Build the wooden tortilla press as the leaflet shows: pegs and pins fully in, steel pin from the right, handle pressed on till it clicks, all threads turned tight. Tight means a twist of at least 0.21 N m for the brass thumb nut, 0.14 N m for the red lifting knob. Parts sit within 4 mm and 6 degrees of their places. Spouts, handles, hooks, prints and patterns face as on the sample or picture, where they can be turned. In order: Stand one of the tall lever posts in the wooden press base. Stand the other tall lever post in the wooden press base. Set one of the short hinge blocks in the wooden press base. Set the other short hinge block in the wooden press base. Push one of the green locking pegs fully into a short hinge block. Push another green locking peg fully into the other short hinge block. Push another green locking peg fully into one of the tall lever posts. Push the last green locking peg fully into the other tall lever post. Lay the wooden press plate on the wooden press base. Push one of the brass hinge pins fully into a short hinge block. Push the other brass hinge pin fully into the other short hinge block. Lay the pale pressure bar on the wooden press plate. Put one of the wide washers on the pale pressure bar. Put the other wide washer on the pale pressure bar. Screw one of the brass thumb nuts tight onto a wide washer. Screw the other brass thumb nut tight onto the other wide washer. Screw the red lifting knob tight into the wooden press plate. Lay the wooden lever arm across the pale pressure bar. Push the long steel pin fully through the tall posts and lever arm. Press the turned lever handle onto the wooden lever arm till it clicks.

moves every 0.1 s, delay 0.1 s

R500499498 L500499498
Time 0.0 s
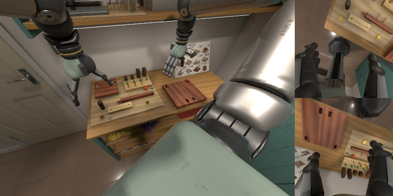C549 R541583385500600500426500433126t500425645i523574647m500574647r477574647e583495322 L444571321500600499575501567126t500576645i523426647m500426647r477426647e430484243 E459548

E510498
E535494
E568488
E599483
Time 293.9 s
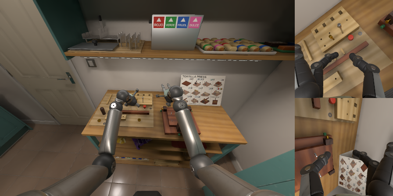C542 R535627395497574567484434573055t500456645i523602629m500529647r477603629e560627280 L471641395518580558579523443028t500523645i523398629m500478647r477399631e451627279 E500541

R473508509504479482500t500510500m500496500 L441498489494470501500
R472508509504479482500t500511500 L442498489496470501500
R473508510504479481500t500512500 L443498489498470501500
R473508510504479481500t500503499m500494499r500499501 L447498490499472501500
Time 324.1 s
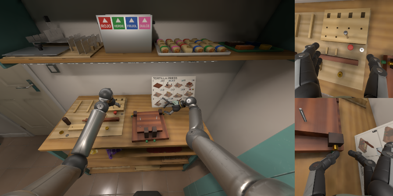C542 R539663397431567528496458591022t500479645i523601631m500519647r477598633e556608300 L423641386475586545597523510122t500571645i523431647m500431647r477432648e420625277 E500541

R512474498497505498500t500498500 L456499480486522509500t500491500i500510500m500511500r500510500
R510470498493510496500t500501499 L455500479485524509500t500493500i500511500m500511500r500510500
R509471497489516494500t500503499r500504496 L454499480484524508500t500494500i500511500m500511500r500511500
R507474496487521493500 L453499480484524507500t500494500i500511500m500511500r500511500
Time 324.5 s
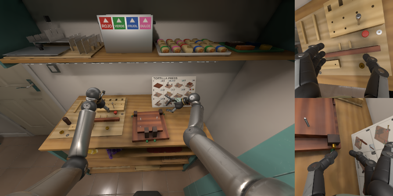C542 R543654397435570529502463593029t500474646i523601631m500522647r477598633e551607302 L406641378476591535591534475099t500560646i523444647m500444647r477444647e422627276 E500541

R507476495487523492500r500506494 L453499480485525506500t500493499i500511500m500511500r500511500
R508476495487524492500 L453499479485526506500t500492499i500512500m500511500r500511500
R511479494489525493500 L454499480485525505500t500491499i500505500m500504500r500505500
R513480493491526493500r500504496 L454500480485525504500t500491500i500505500m500505500r500505500
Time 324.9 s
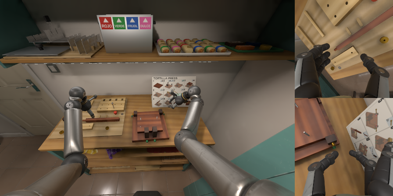C542 R548644396454583533531480593027t500476645i523601631m500522647r477599633e542609298 L386641369478595522571531436078t500553645i523457647m500457647r477457647e421625279 E500541

R515482493492526493500 L457504481485526503500t500490500
R515483493493526493500 L461510483486526502500t500499500i500502500m500502500r500501500
R516483493494527493500 L468521486486526501500t500490499i500507499m500507499r500507499
R516483493495527493500 L476530489487524500500t500498500i500501500m500501500r500501500
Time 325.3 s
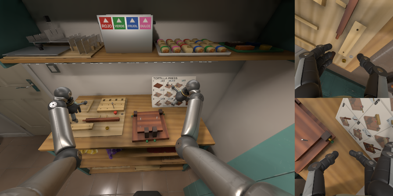C542 R554636393477591536563486576027t500477645i523601631m500522647r477599633e545615294 L366644361480598508539516409065t500544645i523462647m500461647r477461647e414620282 E500541

R516483493497527493500r500504496 L484528491490519500500t500495500
R516484493499527493500 L491519494494512500500m500498500
R516484494500526493500 L497509497497506500500
R515485494501524493500
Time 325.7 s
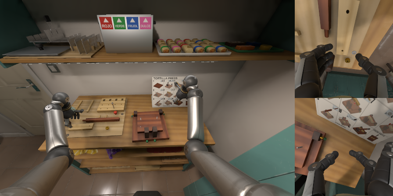C542 R561629391502593536587481546027t500477645i523601631m500522647r477598633e556618292 L358656357481598499512501401060t500540645i523463647m500463647r477463647e407617281 E500541

R512488495501519495500r500504496
R508492496501513497500
R504495498501507498500
hold
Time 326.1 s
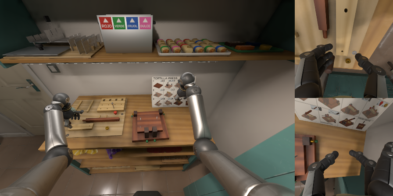C542 R566624389520592534594473519027t500477645i523601631m500522647r477598633e565617293 L358657358481598498510500401059t500539645i523463647m500463647r477463647e406616282 E500541

Rr500504496
Rr500506494
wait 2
Rr500504496
R502500499
hold
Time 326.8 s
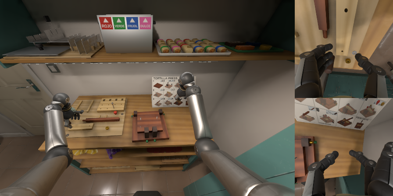C542 R566624389521592534594472517027t500477645i523601631m500522647r477599632e566616293 L358657357481598498510500401059t500539645i523463647m500463647r477463647e407616282 E500541

hold
hold
Rr500504496 L500503499
L499509499
L498518499500501501500
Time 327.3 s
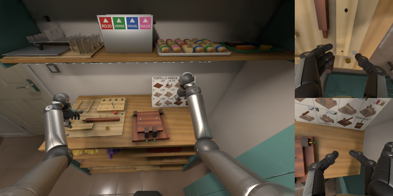C542 R566624389521592534594472517027t500477645i523601631m500522647r477598633e566616293 L358657358481598498510500401059t500539645i523463647m500463647r477463647e406616281 E500541

L498524500
Rr500504496 L497525500
L497523499t500498500i500502500m500502500r500502500
L499517499501501500500t500495500i500505500m500505500r500505500
